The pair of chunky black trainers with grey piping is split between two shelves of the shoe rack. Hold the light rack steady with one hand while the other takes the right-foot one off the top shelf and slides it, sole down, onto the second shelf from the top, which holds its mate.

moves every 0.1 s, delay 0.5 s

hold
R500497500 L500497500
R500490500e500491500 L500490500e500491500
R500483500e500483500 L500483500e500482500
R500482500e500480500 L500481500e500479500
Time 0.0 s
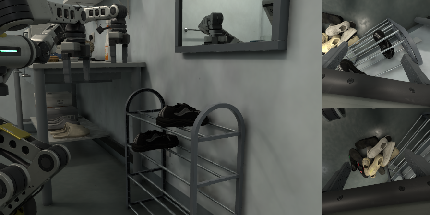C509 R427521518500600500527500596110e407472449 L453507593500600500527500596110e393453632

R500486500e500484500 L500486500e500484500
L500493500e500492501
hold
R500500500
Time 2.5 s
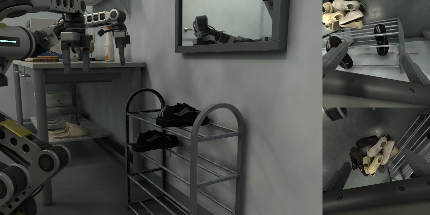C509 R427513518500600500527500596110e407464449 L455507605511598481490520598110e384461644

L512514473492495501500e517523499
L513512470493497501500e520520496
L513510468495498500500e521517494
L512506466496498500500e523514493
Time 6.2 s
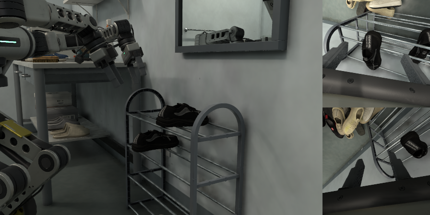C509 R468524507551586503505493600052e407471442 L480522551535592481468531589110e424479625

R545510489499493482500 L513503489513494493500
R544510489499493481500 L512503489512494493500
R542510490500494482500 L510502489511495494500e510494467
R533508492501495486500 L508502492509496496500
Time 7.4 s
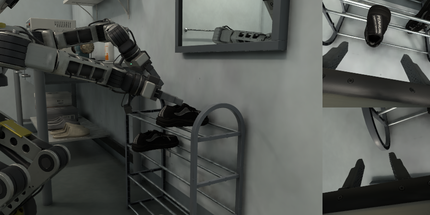C509 R515535495591538520478500598052e408496443 L493525539554578530451500587110e441473590

R500521500e500520500 L500520500e500520500
R500525500e500525501 L500525499e500523500
R500527500e500526501 L500526500e501524500
R500523500e500522501 L500523500e500522500
R500520500e500520500 L500520500e500520500
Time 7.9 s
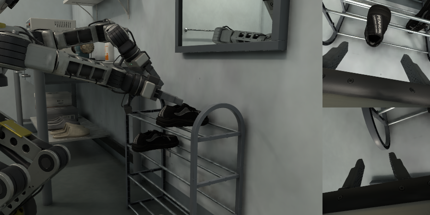C509 R515536495591537520479500598052e408497443 L493526539555578530452500588110e441473590

R500516500e500518499 L500517500e500518500
R500510500e500512499 L500510500e499513500
hold
hold
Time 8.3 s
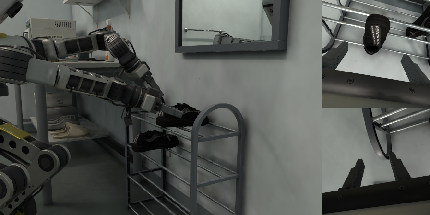C509 R515547495591537520479500598052e408507443 L493537539555578530452500588110e441483590

hold
hold
hold
Re500504500
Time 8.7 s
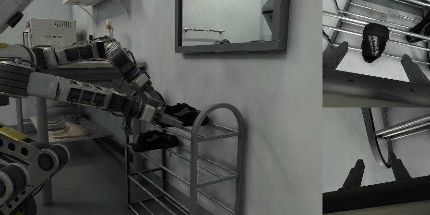C509 R515553495591537520479500598052e408514443 L493544539555578530452500588110e441490590

Re498511499
Re497516499
Re496517499
R502501500e498514502 L500502500
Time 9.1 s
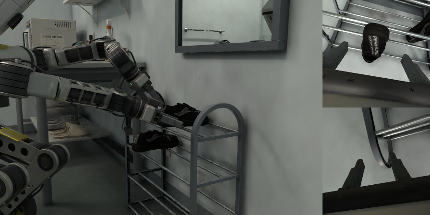C509 R515553495591537520479500598052e408514443 L493543539555578530452500588110e441491590

R508504502e502510510 L503506502
R517508504 L508512504
R524512505 L513520507
R527513506 L516525508
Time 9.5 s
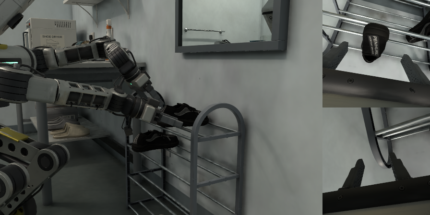C509 R515553495591537520479500598052e408518443 L493543539555578530452500588110e441490590

R521510505 L515523508
R513505502500500500500 L512518506
R509505502500500501500 L510514505
R509504502 L510514505
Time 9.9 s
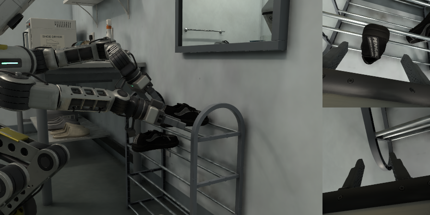C509 R518555496591538520479500598052e408522447 L495546540555578530452500588110e441492590

R507499501500501499500 L510515505
R503497499500501499460 L510515505
R500500500500500500460 L509514505e501504498
R500500500500500500468 L508511505
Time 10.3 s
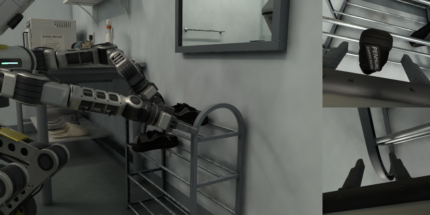C509 R527559497590538520478500598052e411522462 L500555542555578530452500587110e442497590

L505506503
L502503501
hold
L500500500500500500460
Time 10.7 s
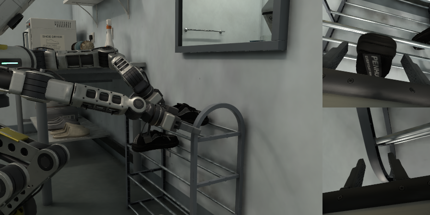C509 R530560498591538519479500598032e412521471 L505562545555578530452500587110e442501590

L500500500500500500460
L500500500500500500460
L499500500500499500460
L500500500500499500490
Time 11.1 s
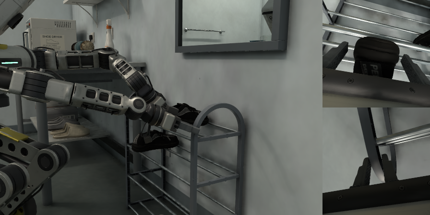C509 R530560498591537520479501598024e412521471 L507565546555578530452500588110e442502590

L500500500500500500490
L500499500500500500490
L500493500
L500485500
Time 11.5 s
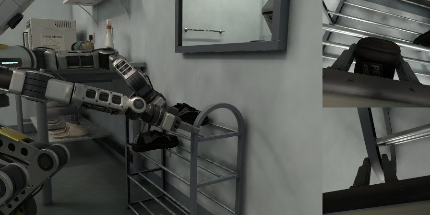C509 R530560498591537520478501598024e412521471 L508565546555578530452500588076e442502590

L501480500
L500481500
L500487500
hold
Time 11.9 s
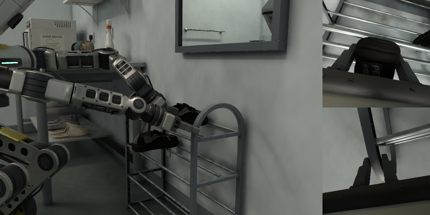C509 R530560498591537520478501598024e412521471 L507565546554578531451500587075e442502589

L500498500501500499500
hold
L499499500
L490499498
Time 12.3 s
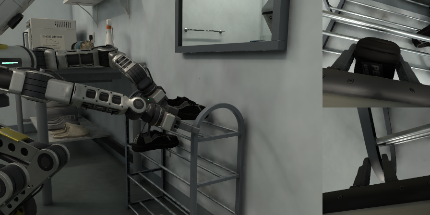C509 R530560498591537520478501598024e412521471 L507558546554578530451500587075e442499590

L478499495500500499500
L464499492e498494506
L452499490500500500500e498493506
L446499488e499496503
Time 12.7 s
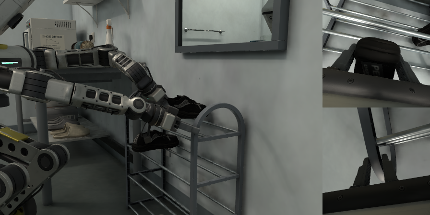C509 R530560498591537520478501598024e412521471 L507557546554578531451500587075e442499590

L444499488e500498499
L444500488500500501500e501498496
L444500488e502498491
L444501488e503498485
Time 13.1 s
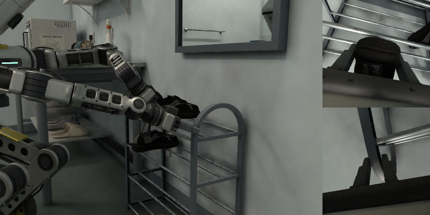C509 R530560498591537520478501598024e412521471 L496557544555578530451500587075e441498593

L445503488e504493479
L449514489500500501500e504498473
L456527491e505511472
L470542495500500501500e505525478
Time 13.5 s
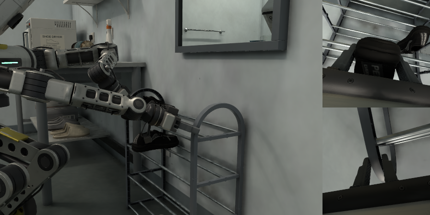C509 R530560498591537520478501598024e412521471 L472557539554579530451500587075e441496593

L487550498e502531486
L501554504500500501500e500532495
L511552509e498533505
L523543517501500498500e498523515
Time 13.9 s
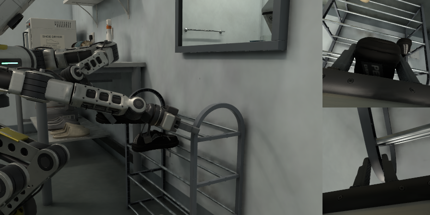C509 R530560498591537520478501598024e412521471 L449561534553579529451500587075e443495584

L534534524502500496500
L541525528502500495500e496510525
L543519530502500495500e493514531
L546513532503500496500e493509530
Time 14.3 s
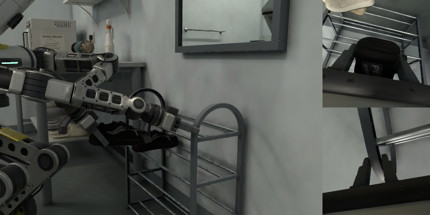C509 R530560498591538520478501598024e412521471 L445583534552580529451500587075e444507578

L547510532503500496500e494503523
L548507531502500496500e496498517
L548506530e497497513
L544504526501500497500e498498508
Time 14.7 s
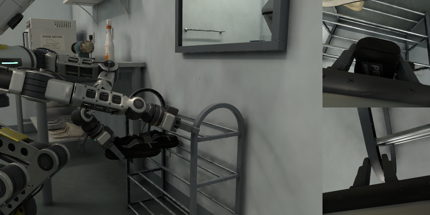C509 R530560498591538520478501598024e412521471 L460597544556577531452500588075e442515586

L537503522
L528504516
L521505511
L512504506
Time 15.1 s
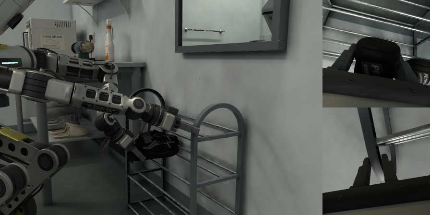C509 R530560498591538520478501598024e412521471 L477602556559574532452500588075e440518596

hold
hold
L500499500500500499529
hold
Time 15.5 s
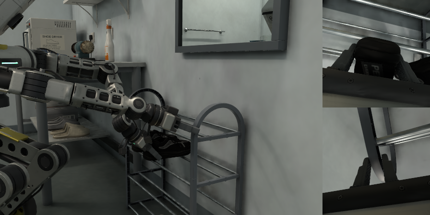C509 R530560498591538520478501598024e412521471 L494605566560573533452500588075e439518599

L500500500
hold
L499500499
L493495496
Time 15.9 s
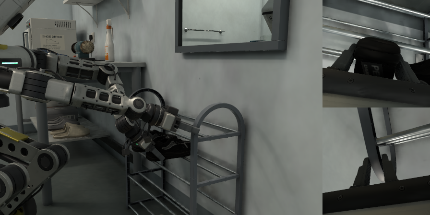C509 R530560498591538520478501598024e412521471 L496606567560573533452500588075e439519599

R500500500501501500528 L484488491
L473480487
L465474484e501487503
R499498499500500501500 L467477486e502486500
R495498499e502492481 L475485490e501492499
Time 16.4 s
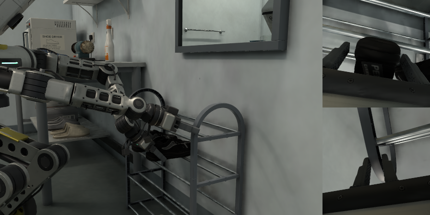C509 R530560498591537520478501598024e412521471 L496605567561572533452500588104e439519599

R492499497e501491474 L480489493
R491498497 L480489493
R489495497 L481489493
R480491496 L482490494
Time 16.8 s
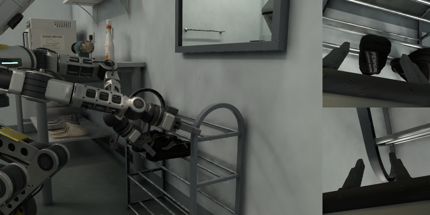C509 R529560498591537520479500598052e412521471 L484596561561572532452501588104e439515601

R472487494 L483490494
R468485492 L489494496
R467486493
R473489494 L500500500
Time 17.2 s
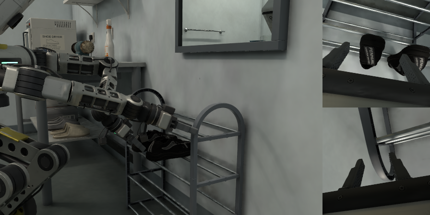C509 R526559497590538520479500598052e412518462 L475591558561572533452501588104e439512601

R481493496
R490497498500500500500
hold
hold
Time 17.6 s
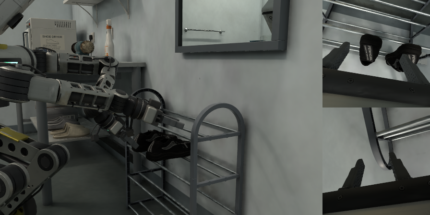C509 R516554495590538520479500598052e408517444 L469588556561572533452501588104e439511600

hold
hold
hold
hold
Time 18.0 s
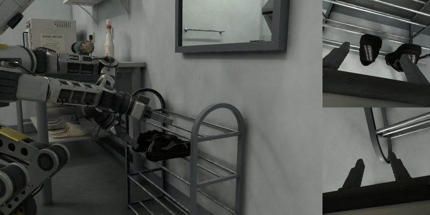C509 R507550493591537520479500598052e405516435 L469588556561572533452501588104e439511600

hold
hold
hold
hold
